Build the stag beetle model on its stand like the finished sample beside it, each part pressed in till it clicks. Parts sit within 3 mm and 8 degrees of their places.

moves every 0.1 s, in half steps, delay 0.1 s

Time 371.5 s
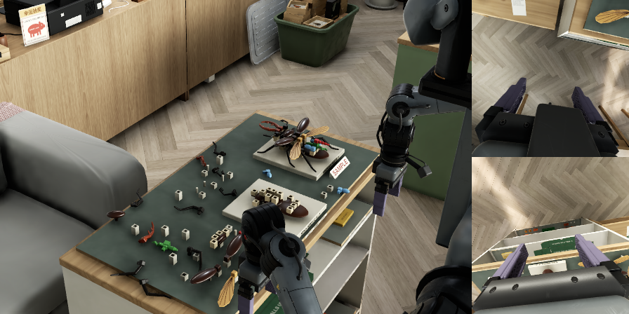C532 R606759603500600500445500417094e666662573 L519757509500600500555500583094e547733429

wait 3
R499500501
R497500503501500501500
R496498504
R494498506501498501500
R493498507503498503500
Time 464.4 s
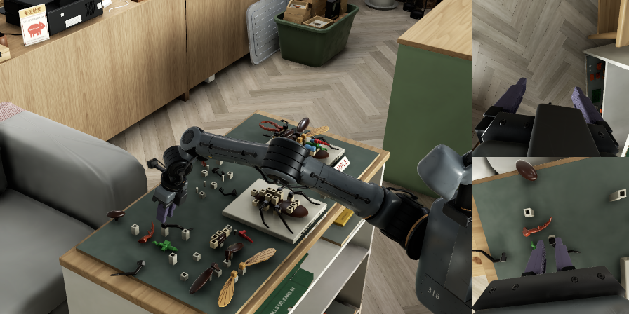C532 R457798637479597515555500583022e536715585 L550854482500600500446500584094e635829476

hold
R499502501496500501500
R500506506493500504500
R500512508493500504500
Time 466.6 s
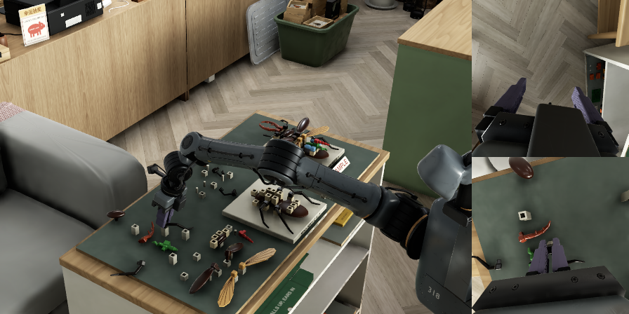C532 R455804639476597510555505583013e535718590 L550854482500600500446500584094e635829476

R500480500
hold
R500498500
hold
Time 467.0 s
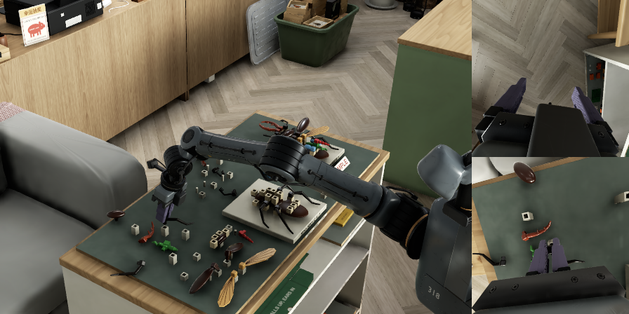C532 R456800639476597510555505583013e535717590 L550854482500600500446500584094e635829476

R503498503500498500500
R533492518500480500500
R568482536501460501500
R591482547501448501500
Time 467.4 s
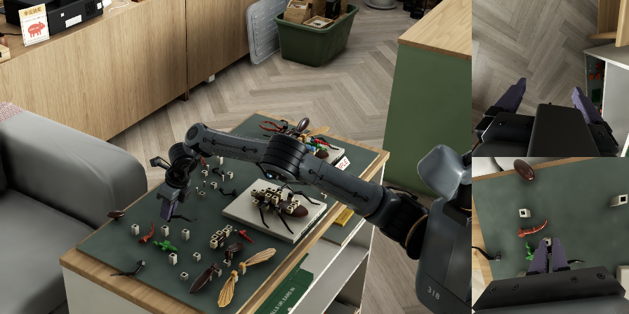C532 R463798643474596507542504591013e537714589 L550854482500600500446500584094e635829476

R600486552503442500500
R603488555503440500500
R601490554500440500500e515486542
R603490552500440500500e525476558
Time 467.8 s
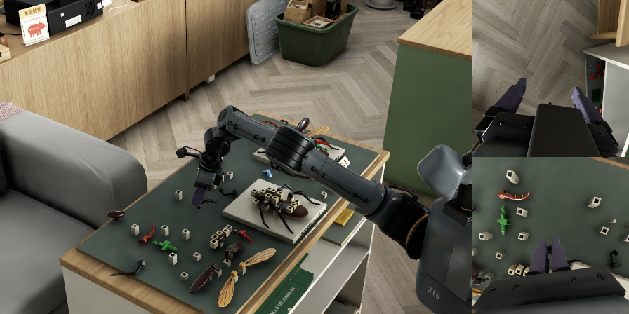C532 R485795655472596497498503600013e540710594 L550854482500600500446500584094e635829476

R604490554501440501500e541464567
R604490554501442501500e549462573
R604490554501440499500e549470573
R604488554503440500500e546480570
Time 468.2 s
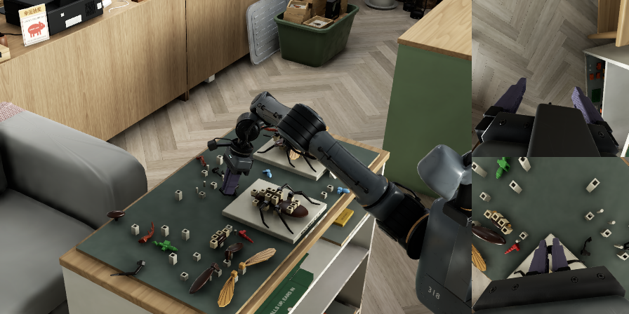C532 R508793667476596486455502589013e549702610 L550854482500600500446500584094e635829476

R603490552501440501500e549484567
R601492551503442500500e545494563
R596498548503446500500e540500556
R566520533500462500500e523510542
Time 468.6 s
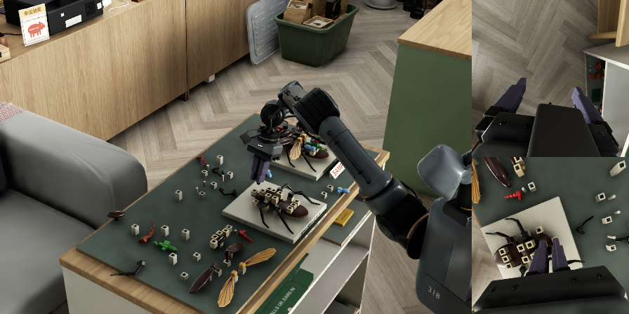C532 R530791678482596478421500562013e559701623 L550854482500600500446500584094e635829476

R531540516500482500500
R509532506
R500512500
hold
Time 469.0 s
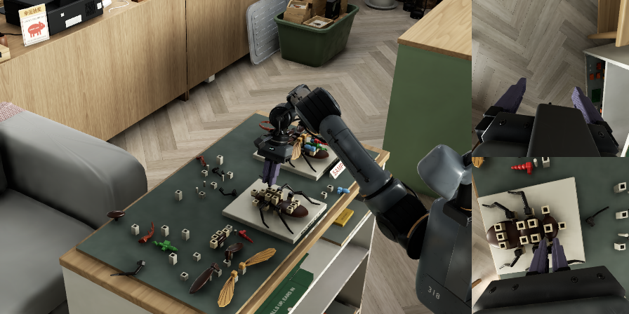C532 R534797680484596477417500555013e559704627 L550854482500600500446500584094e635829476

hold
R499504501500498500500
R499510501499498501500
R500514500
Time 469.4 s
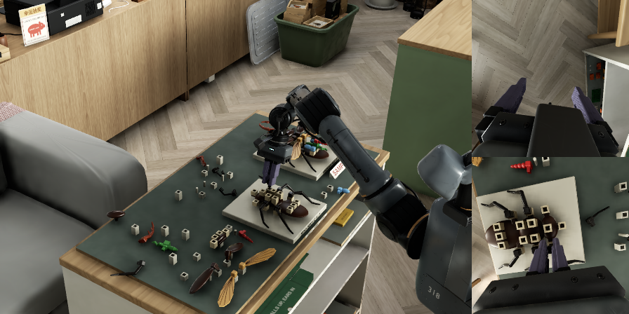C532 R534798680484596476416500554013e559704627 L550854482500600500446500584094e635829476

R500512500
R500512500
R500516500
R500526500
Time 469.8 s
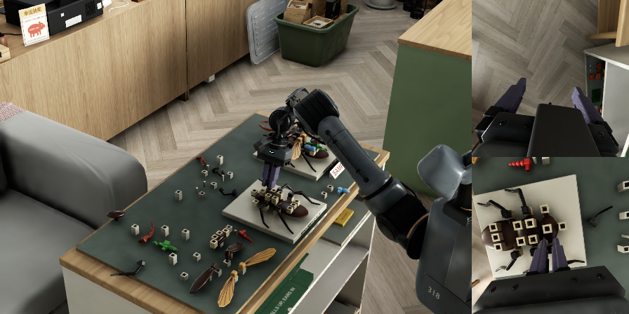C532 R534801680484596476416500555013e558706628 L550854482500600500446500584094e635829476

R499532499
R499536496
R500532497
R500516500
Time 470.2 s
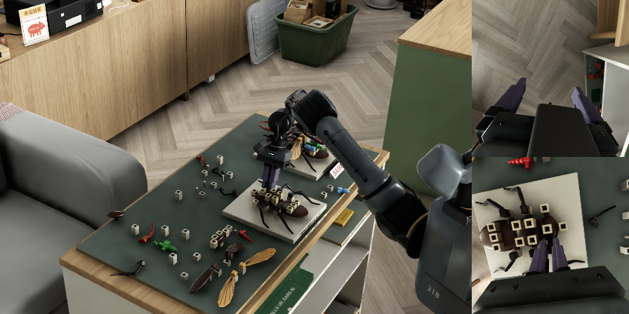C532 R534802680485596476416500554013e557706628 L550854483500600500446500584094e635829476

R501502501
R501498501
R500496503
hold
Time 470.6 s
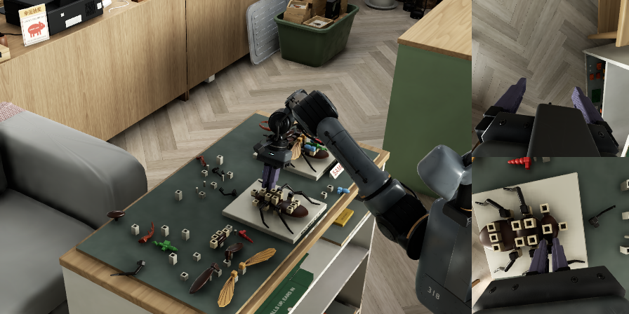C532 R534802680485596476416500554013e558706628 L550854482500600500446500584094e635829476

hold
hold
R500498503
R499500501501500501510
R499500501501500501506
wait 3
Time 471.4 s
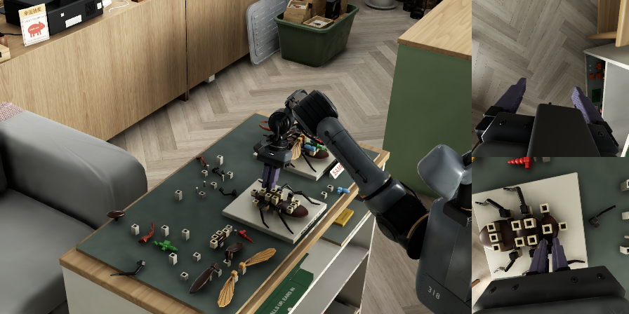C532 R534802680485596476416500554013e558706628 L550854482500600500446500584094e635829476

hold
R503496500
R506474506
R502452507501496501496
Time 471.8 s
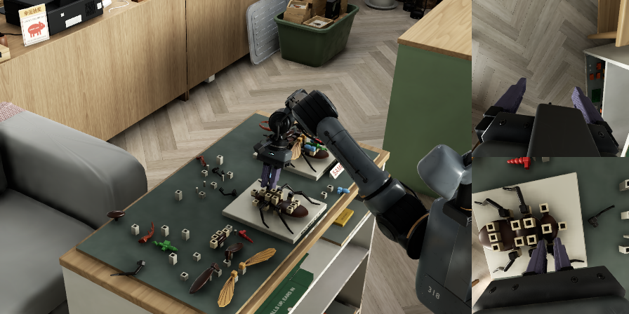C532 R535801680484596476416500554019e558705628 L550854482500600500446500584094e635829476

R473462482513480507500
R437486447523460514500e453482413
R417504422529448517500e440492386
R410510415534442519500e441502376
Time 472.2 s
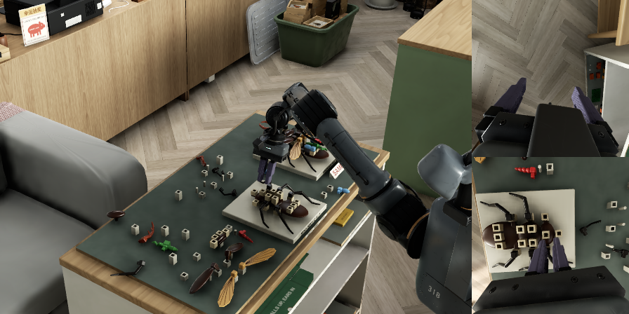C532 R526794674481597484407488535015e551702612 L550854483500600500446500584094e635829476

R410512418536442518500
R410510421537444516500
R408508419537444514500
R408508417540444511500
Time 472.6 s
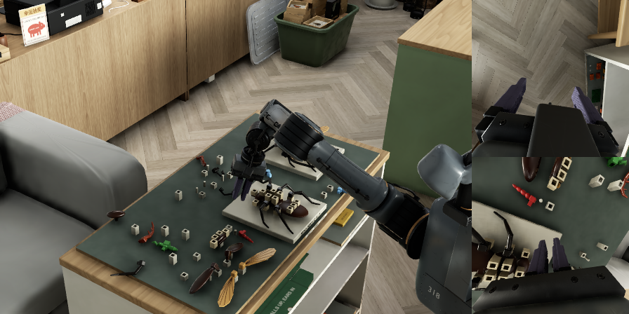C532 R506797655472596501405472486015e541706583 L550854482500600500446500584094e635829476

R408510417543444508500e488538377
R411510417543444505500
R411508419542446502500
R410506421544448501500
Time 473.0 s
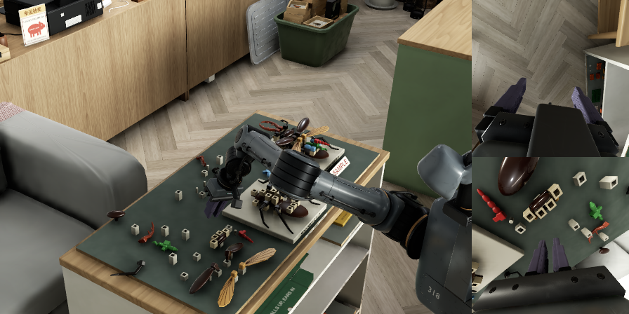C532 R486799637463591517423480440015e540717557 L550854482500600500446500584094e635829476

R410506418547450498500e514566399
R410508415548450496500e518570409
R411508417548450494500e520572422
R411508419551452491500e519572437
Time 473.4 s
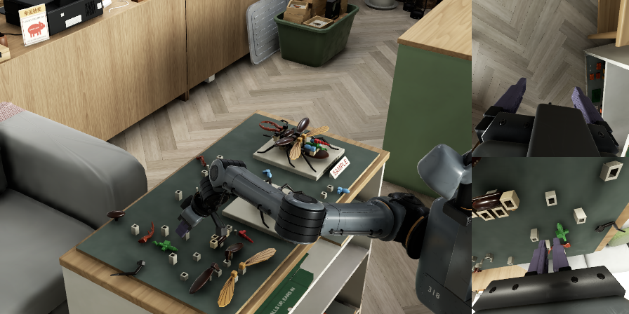C532 R466801618456584532452508413015e543732537 L550854482500600500446500584094e635829476

R410506418551456488500e516570452
R410506418552458486500e511570466
R410504418554458485500e504568482
R415510421551460485500e500562492
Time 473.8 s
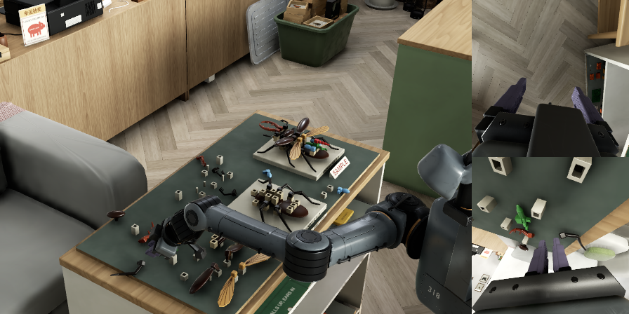C532 R446802600450572547486547413015e545747529 L550854482500600500446500584094e635829476

R438526443538470490500e497558500
R464538468523482494500e494546503
R484528488
R496510499501498499500
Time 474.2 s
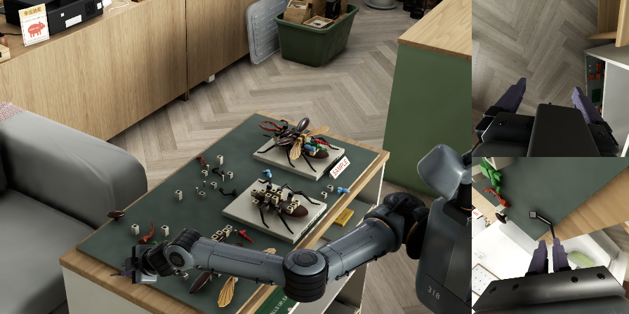C532 R434808589445564554506568427015e545757530 L550854482500600500446500584094e635829476

R499500501500500500500
hold
R500500500
R492508509497498497500
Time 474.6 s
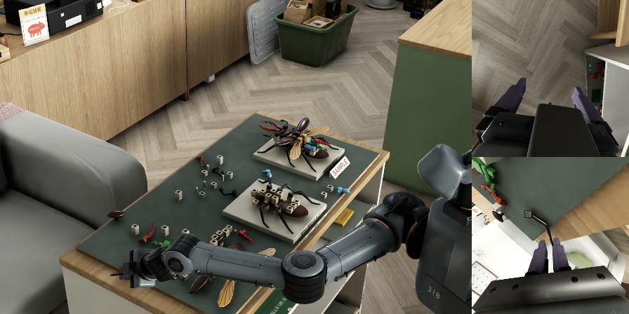C532 R434808589445564554506568427015e544757530 L550854482500600500446500584094e635829476

R482514516494496494500
R478518520
R480518517
R489516511
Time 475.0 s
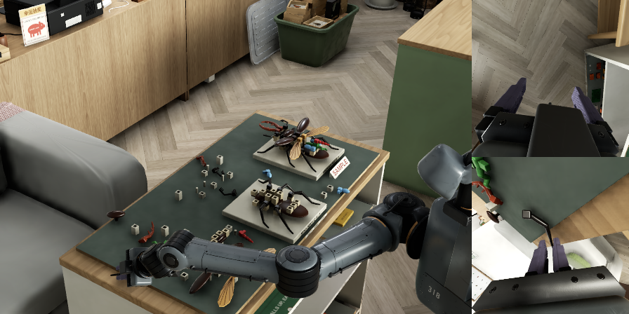C532 R430812592446566552509566425015e540757537 L550854482500600500446500584094e635829476

R494510506
hold
R499502501
R500500503499500501485
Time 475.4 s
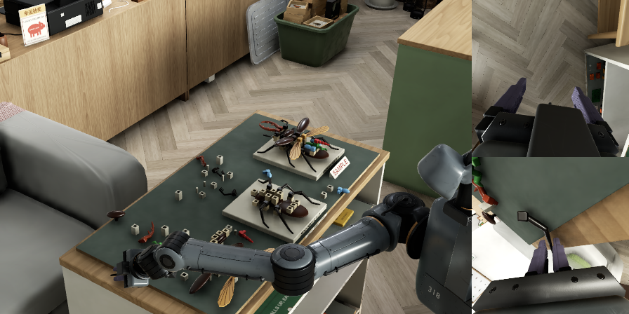C532 R429814593446566552509566425015e539758538 L550854482500600500446500584094e635829476

R501500501
hold
hold
hold
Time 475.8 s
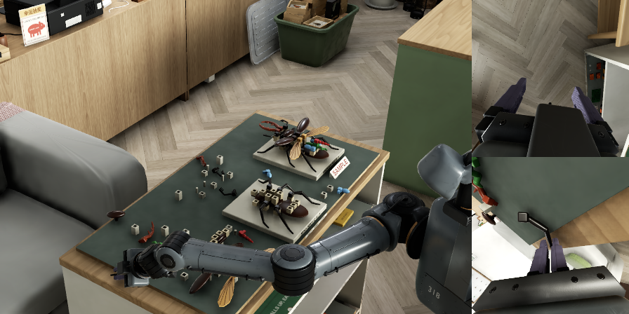C532 R429814594445566551509565425005e539758538 L550854482500600500446500584094e635829476

hold
hold
R499494499
R499484499
R500474500
